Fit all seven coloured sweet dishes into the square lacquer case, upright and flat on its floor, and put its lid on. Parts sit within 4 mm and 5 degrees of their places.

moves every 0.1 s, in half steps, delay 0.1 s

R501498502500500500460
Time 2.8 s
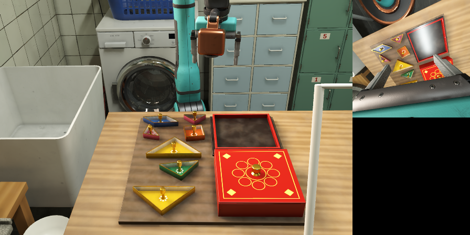C533 R526616492500600501598500482110

R497500497498502501460
R493504487497504499460
R486512471494508500460
R476522451492512501463
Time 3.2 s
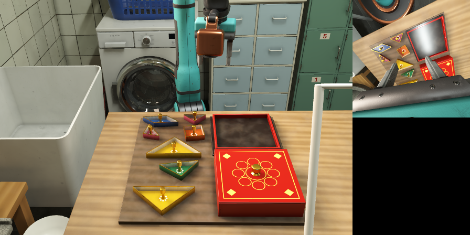C533 R525617490500600500598500481060

R466532429488518502500
R458540413485522505500
R454544402483524506500
R451546398483526506500
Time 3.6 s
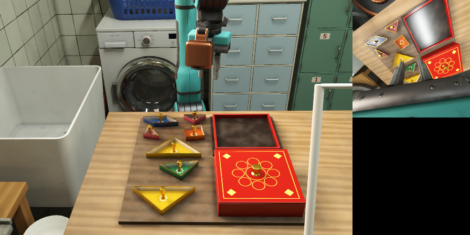C533 R519623477498600493595500470033

R451548398483526506500
R451550398482526509500
R451550398482526509500
R452552400484524510500
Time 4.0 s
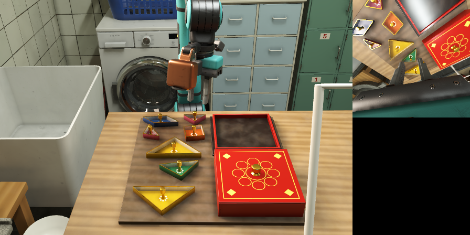C533 R511632458492598484589500455033

R450554401484524510500
R453556402484524510500
R453556402484524510500
R451560405486522509500
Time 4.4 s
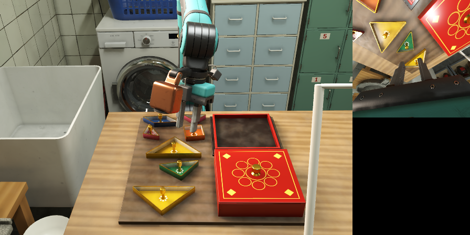C533 R502642440484596477581500442033

R453564409489520510500
R453568417489520510500
R461564431490516508500
R468558446493512505500
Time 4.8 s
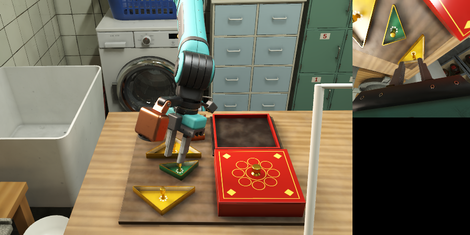C533 R494654424475593473573500432033

R477546464495506504500
R484534478
R491518493
hold
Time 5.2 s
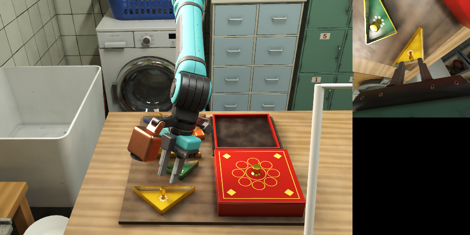C533 R490663417472592472570500429033

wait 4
R499496503
hold
hold
R501496502
hold
hold
R499498503
R495508498
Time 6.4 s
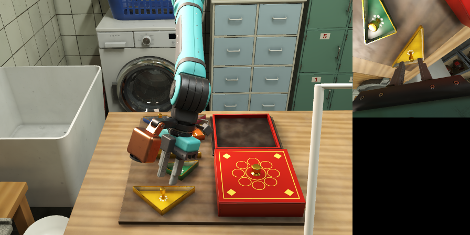C533 R490663417472592472571500429033

R490518491
R487528488
R490532491
R494526496
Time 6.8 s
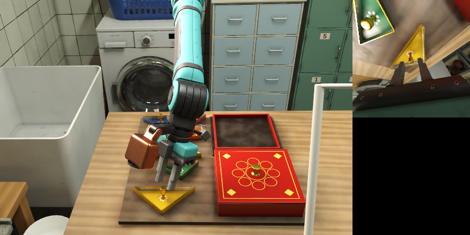C533 R488667415472592472571500429033

R497518499
R498510501
hold
hold
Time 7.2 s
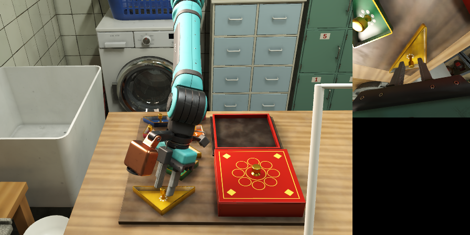C533 R487670415472592472571500429033

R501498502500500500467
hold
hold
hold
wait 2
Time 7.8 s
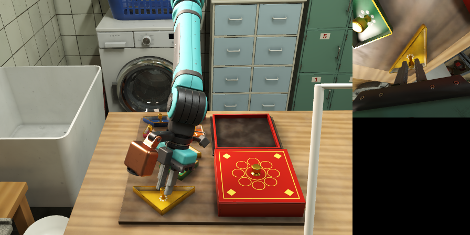C533 R488670415472592472571500429013

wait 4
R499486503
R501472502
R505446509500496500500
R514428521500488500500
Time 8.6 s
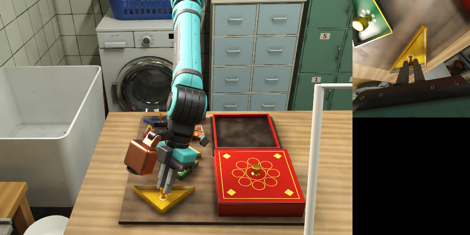C533 R487669415472592472571500429013

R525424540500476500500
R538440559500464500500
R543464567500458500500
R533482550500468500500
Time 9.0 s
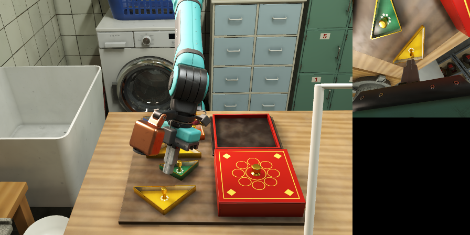C533 R492657421476592469579500439000

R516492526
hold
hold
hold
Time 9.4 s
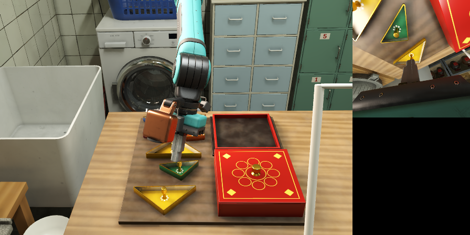C533 R496655427480592466587500451000

R497496499500504500533
R495498493500508500500
R490498482500514500500
R484498474500522500500
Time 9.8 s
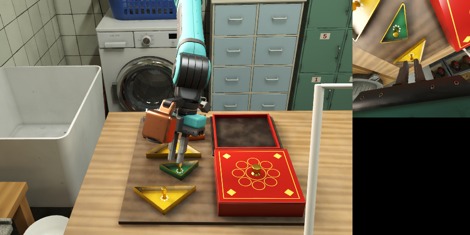C533 R495655426480592466586500449026

R480502467499528498500
R478510463500532500500
R482526468500528500500
R488538477500522500500
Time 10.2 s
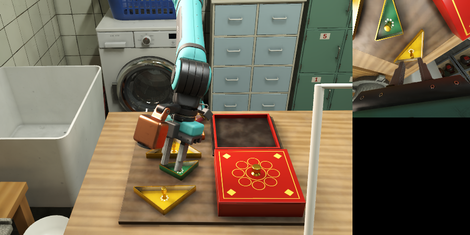C533 R492656421475592470577500436033

R492538488
R497528497
R498514501
hold
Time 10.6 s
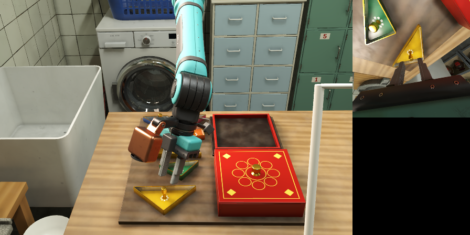C533 R491663417472592473570500429033

hold
hold
R494508496
R488518491
R486528490
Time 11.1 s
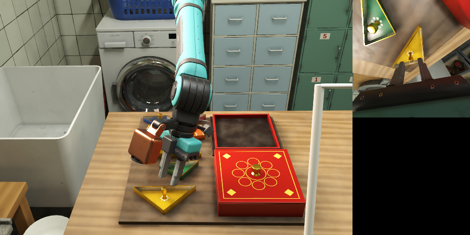C533 R490664417472592473570500429033

R489530493
R492526496
R497518497
R498510501
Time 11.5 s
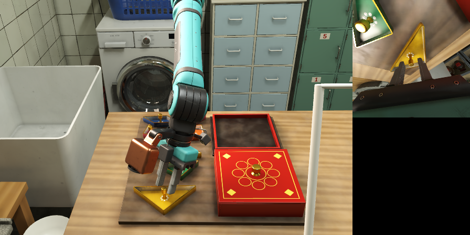C533 R488669415472592473570500429033

hold
hold
R501498502498500501467
hold
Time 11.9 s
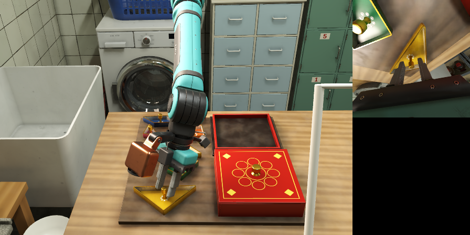C533 R488671415472592473570500429033

hold
hold
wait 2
R499486503
R501472502
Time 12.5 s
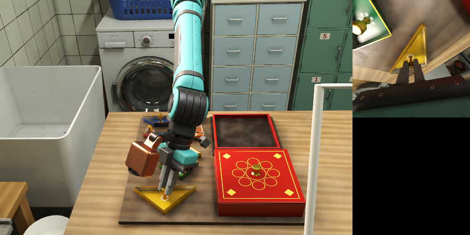C533 R488671415472592472570500429013

R505446509500496500500
R511430519500490500500
R524426538500478500500
R535436558500466500500
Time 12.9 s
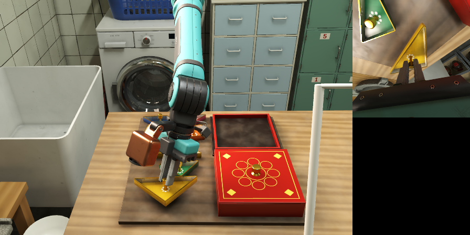C533 R489662417473592471573500432013

R545458567500458500500
R546474571500456500500
R546490571500456500500
R546494571500456500500
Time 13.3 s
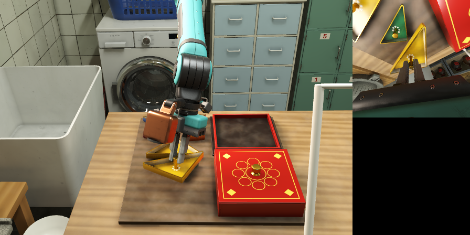C533 R497655428481592465588500452013

R549496572500454500500
R549496572500454500500
R547498572500456500500
R546498571499456498500
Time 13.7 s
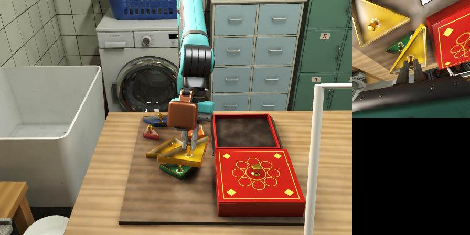C533 R506655441491592461598501479013

R546498571499456498500
R546496571500456500500
R547498572500456500500
R549496572502456499500
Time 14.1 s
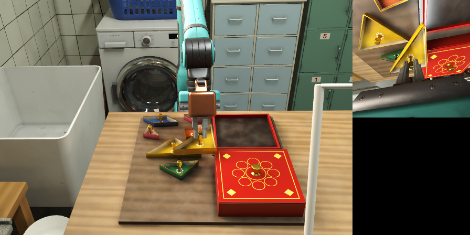C533 R514655453502592460600500507013

R548498570502456499500
R546498571502456499500
R546496571500456500500
R547498572500456500500
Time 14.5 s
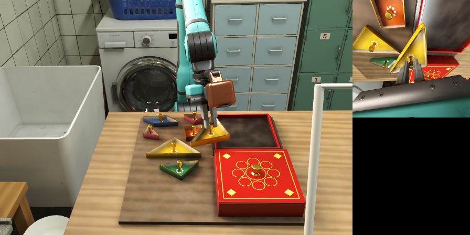C533 R523655466513592463594500534013

R546498569500456500500
R545500567502458499500
R539502556502464499500
R532502548499470498500
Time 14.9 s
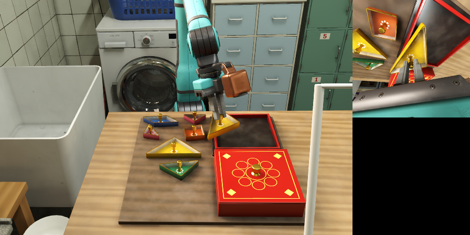C533 R531655478522592468582500558013

R523504534500480500500
R514506522500486500500
hold
hold
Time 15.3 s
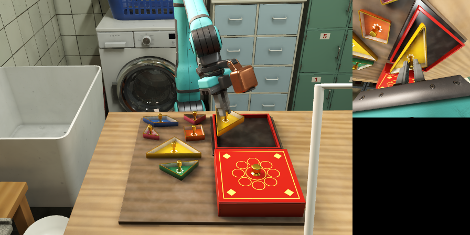C533 R535657483526592471574500568013

hold
R499506504
R499516504
R499528504
R501534504
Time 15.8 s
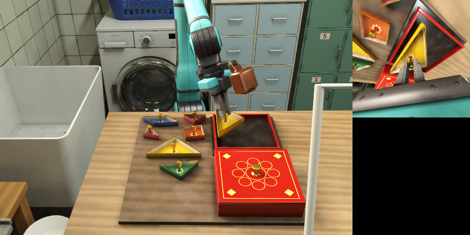C533 R535658484526592471573500568013

R501534504
R501530504
R499526503
R499520503
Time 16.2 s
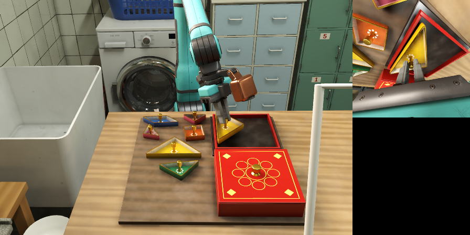C533 R535665484526592471573500568013

R498516501
R501512502
hold
hold
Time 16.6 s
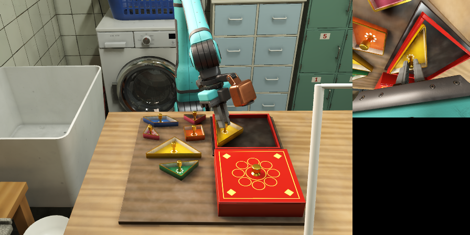C533 R535668484526592471573500568013

hold
R500498500500500500520
hold
hold
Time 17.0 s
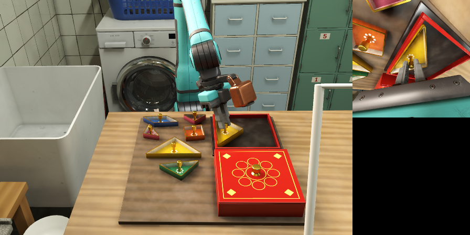C533 R535669484527592471573500568025

hold
hold
R499488503
R496474501
R483454495500508500500
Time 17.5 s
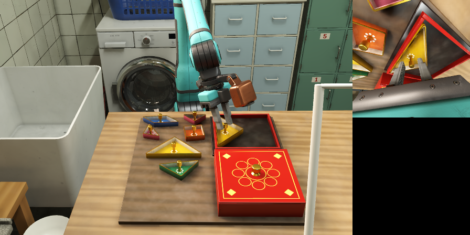C533 R535668484527592471573500568033

R466444487500518500500
R441450478500530500500
R424466470500540500500
R413482465500546500500
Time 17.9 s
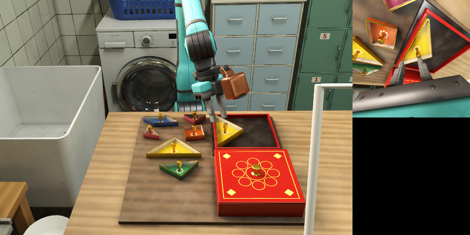C533 R528659481523592468581500558033

R411492464500548500500
R411496466500546500500
R411498466501546502500
R413502465501546502500
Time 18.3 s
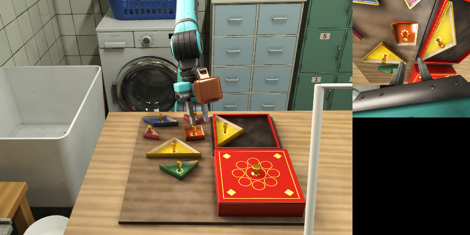C533 R512658474514592464594499533033

R416506466501544502500
R426512471499540503500
R439518477499532503500
R459520485499522503500
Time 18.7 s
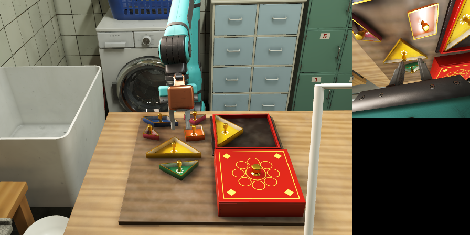C533 R498660468503592462600499507033

R476520492500512500500
R490514497
hold
hold
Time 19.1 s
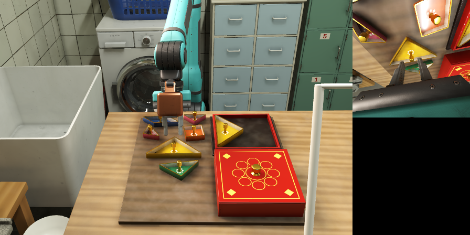C533 R494663467500592462600499499033

hold
R501508496
R502518487
R501530485
R502534487
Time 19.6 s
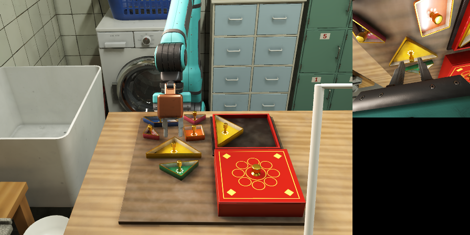C533 R494665465500592462600500499033

R500528494
R501520496
hold
hold
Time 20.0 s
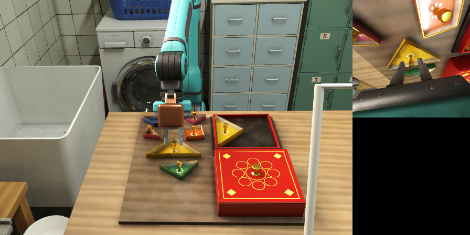C533 R494670463500592462600500499033

hold
R501498502500500500467
hold
hold
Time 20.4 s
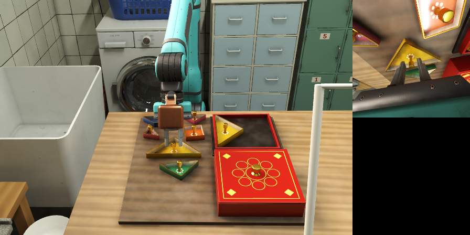C533 R494671463500592462600500499018

hold
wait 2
R501488502
R501472502
R510446503
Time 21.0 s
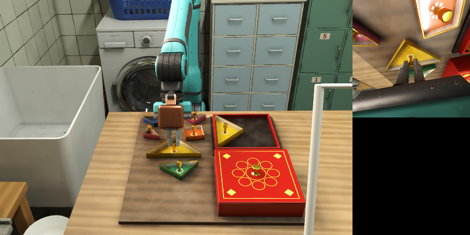C533 R494670463500593462600500499013

R525428504
R558426507
R591438510
R615460512
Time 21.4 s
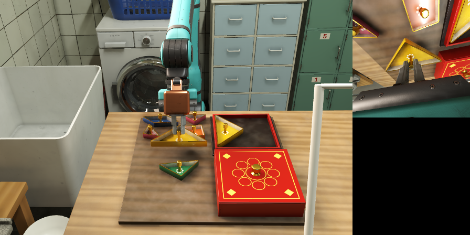C533 R500659464500593462600500499013

R627478512
R630492513
R632498513
R627500512
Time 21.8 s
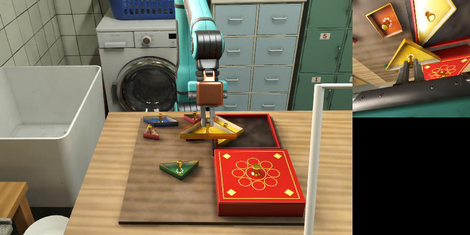C533 R522655466499592462600501499013

R623500512
R608502511
R589504511
R562506508
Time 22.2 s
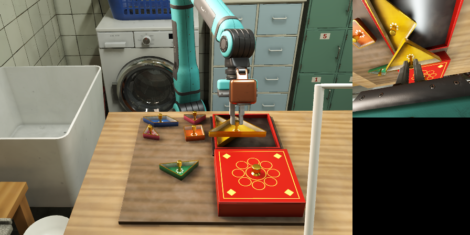C533 R543655468499592462600501499013

R538508506
R518506504
hold
R501498502
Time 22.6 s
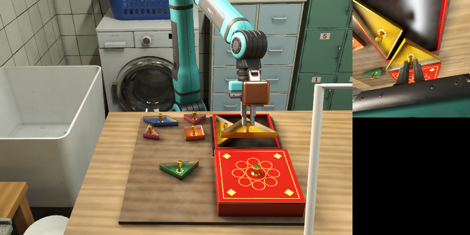C533 R550657468499592462600500499013

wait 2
R498506501
R496516501
R496528501500498500500
R496532501
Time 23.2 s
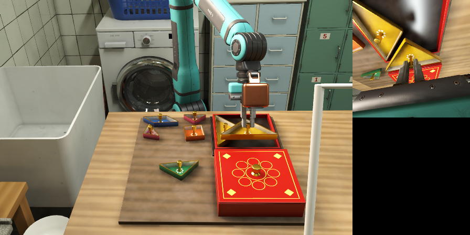C533 R550659468500592462600500499013

R499532503
R499528503
R499524503
R499520503
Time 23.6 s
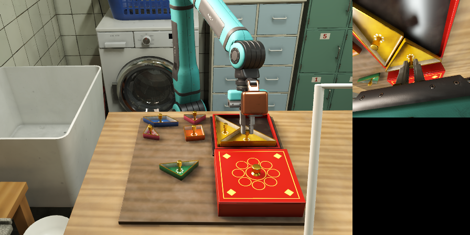C533 R549665468500593462600500500013

R500516500
R501512502
hold
hold
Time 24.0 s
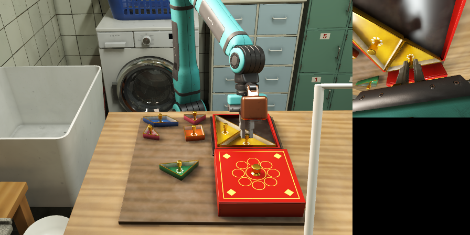C533 R550668468500593462600500500013

R499498503
hold
hold
R499498503500500500520
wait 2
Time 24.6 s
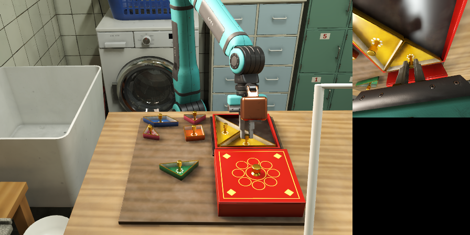C533 R549669468500593462600500500025

hold
R500492500
R500482500
R490464497498504501500
R475448490497512499500
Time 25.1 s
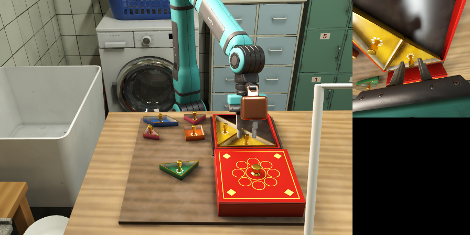C533 R550668468500593462600500500033

R452446479499524498500
R432458469500534500500
R418474461500542500500
R412486457500546500500
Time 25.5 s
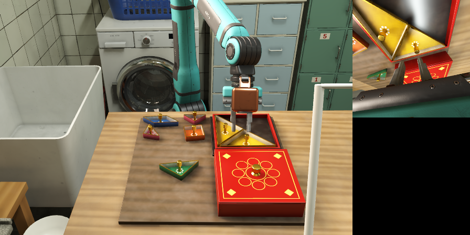C533 R542659465496592462599499488033

R410494456500546500500
R408498456501546502500
R409498458499546503500
R411498457499546503500
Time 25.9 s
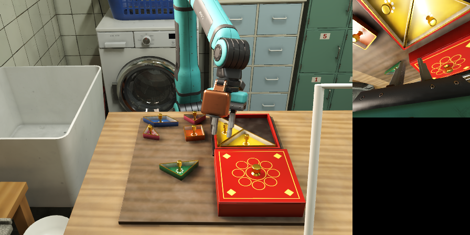C533 R527658457486593465592499461033

R411500457499544503500
R412504457501544502500
R421508462500540500500
R431516467500534500500
